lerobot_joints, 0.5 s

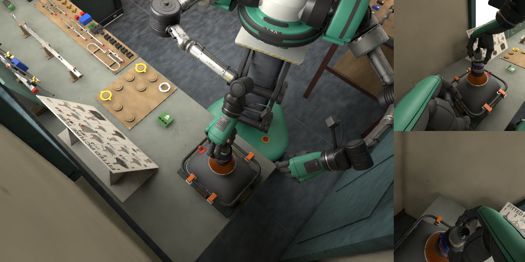R joints 104 22 -98 95 60 -80 98, 555 11 263, 4 13 -99, 95 -30 0, 48, tips 15 15 124, 24 78 125, 6 78 125, -10 40 64, -21 39 58. L joints 57 55 -39 92 101 -75 -4, 512 198 266, -30 -37 -88, -78 62 1, 21, tips 15 -21 125, 15 -72 125, 6 -43 74, -10 -40 66, -21 -39 60. Torso joints 267. Base. Camera 932 95 1152, -40 -19 -90, -42 91 0
{"right_j1.pos": 104.3, "right_j2.pos": 21.7, "right_j3.pos": -97.5, "right_j4.pos": 95.5, "right_j5.pos": 59.8, "right_j6.pos": -79.9, "right_j7.pos": 98.4, "right_grip.pos": 50, "right_thumb_x.pos": 14.8, "right_thumb_y.pos": 15.3, "right_thumb_z.pos": 124.3, "right_index_x.pos": 23.7, "right_index_y.pos": 78.3, "right_index_z.pos": 125.4, "right_middle_x.pos": 6.1, "right_middle_y.pos": 78.2, "right_middle_z.pos": 125.3, "right_ring_x.pos": -9.8, "right_ring_y.pos": 40.0, "right_ring_z.pos": 63.9, "right_little_x.pos": -21.4, "right_little_y.pos": 39.4, "right_little_z.pos": 57.8, "left_j1.pos": 57.3, "left_j2.pos": 54.9, "left_j3.pos": -39.4, "left_j4.pos": 91.9, "left_j5.pos": 100.9, "left_j6.pos": -75.2, "left_j7.pos": -3.7, "left_grip.pos": 22, "left_thumb_x.pos": 15.0, "left_thumb_y.pos": -21.1, "left_thumb_z.pos": 124.7, "left_index_x.pos": 15.1, "left_index_y.pos": -71.9, "left_index_z.pos": 125.1, "left_middle_x.pos": 5.9, "left_middle_y.pos": -43.2, "left_middle_z.pos": 74.4, "left_ring_x.pos": -9.7, "left_ring_y.pos": -40.4, "left_ring_z.pos": 66.1, "left_little_x.pos": -21.4, "left_little_y.pos": -38.8, "left_little_z.pos": 59.6, "t1.pos": 267.1, "forward.pos": 0.0, "left.pos": 0.0, "turn_left.pos": 0.0}

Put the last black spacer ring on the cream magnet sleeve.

{"right_j1.pos": 102.8, "right_j2.pos": 21.6, "right_j3.pos": -98.4, "right_j4.pos": 95.6, "right_j5.pos": 58.0, "right_j6.pos": -79.0, "right_j7.pos": 99.4, "right_grip.pos": 47, "right_thumb_x.pos": 14.9, "right_thumb_y.pos": 16.2, "right_thumb_z.pos": 124.1, "right_index_x.pos": 23.5, "right_index_y.pos": 77.3, "right_index_z.pos": 125.4, "right_middle_x.pos": 6.0, "right_middle_y.pos": 77.3, "right_middle_z.pos": 125.1, "right_ring_x.pos": -9.9, "right_ring_y.pos": 40.1, "right_ring_z.pos": 63.7, "right_little_x.pos": -21.1, "right_little_y.pos": 39.4, "right_little_z.pos": 57.7, "left_j1.pos": 57.3, "left_j2.pos": 54.9, "left_j3.pos": -39.4, "left_j4.pos": 91.9, "left_j5.pos": 100.9, "left_j6.pos": -75.2, "left_j7.pos": -3.6, "left_grip.pos": 22, "left_thumb_x.pos": 15.1, "left_thumb_y.pos": -20.8, "left_thumb_z.pos": 124.5, "left_index_x.pos": 14.9, "left_index_y.pos": -71.9, "left_index_z.pos": 125.0, "left_middle_x.pos": 5.7, "left_middle_y.pos": -43.3, "left_middle_z.pos": 73.8, "left_ring_x.pos": -9.7, "left_ring_y.pos": -40.5, "left_ring_z.pos": 66.2, "left_little_x.pos": -21.0, "left_little_y.pos": -39.3, "left_little_z.pos": 59.3, "t1.pos": 266.9, "forward.pos": 0.1, "left.pos": 0.2, "turn_left.pos": 0.0}
